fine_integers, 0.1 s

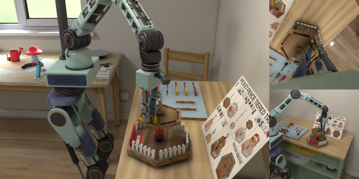R 413 -430 190, -1 0 -100, -56 -83 1, 24. Base. Camera 446 -1336 701, -9 91 -41, 100 9 -2
41322,-43050,19004,30012,-9172,-162,2426,0,0,0

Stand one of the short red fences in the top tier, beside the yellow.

41249,-42556,22804,29973,-9302,-163,2429,-19,8,-5
